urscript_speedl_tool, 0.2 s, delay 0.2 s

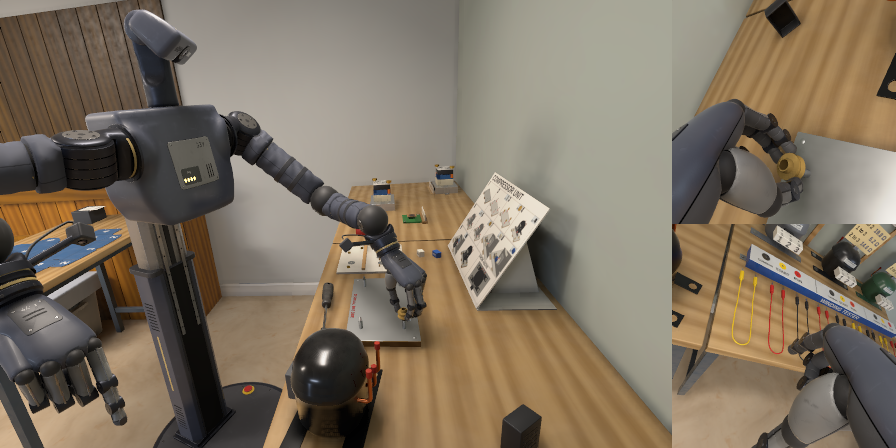R -318 309 340, 0 100 0, 88 0 -48, 72, tips 15 -12 123, 15 105 124, 6 43 74, -10 40 66, -22 39 60. L 117 472 730, 0 100 0, -62 0 79, 22, tips 15 -28 124, 24 -66 125, 6 -64 125, -10 -42 59, -22 -40 54. Base. Camera 538, -3 32 95, 100 8 0

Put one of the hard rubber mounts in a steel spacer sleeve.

speedl(in_tool([0.000, 0.000, 0.000, 0.00, 0.00, 0.00]), a=5) # right
rq_move(66) # right
set_thumb([0.000, 0.000, 0.000]) # right
set_index([0.000, 0.000, 0.000]) # right
set_middle([0.000, 0.000, 0.000]) # right
set_ring([0.000, 0.000, 0.000]) # right
set_little([0.000, 0.000, 0.000]) # right
speedl(in_tool([-0.003, -0.008, 0.009, 0.00, 0.00, 0.00]), a=5) # left
rq_move(236) # left
set_thumb([0.000, 0.000, 0.000]) # left
set_index([0.000, 0.000, 0.000]) # left
set_middle([0.000, 0.000, 0.000]) # left
set_ring([0.000, 0.000, 0.000]) # left
set_little([0.000, 0.000, 0.000]) # left
set_base([0.000, 0.000, 0.00])
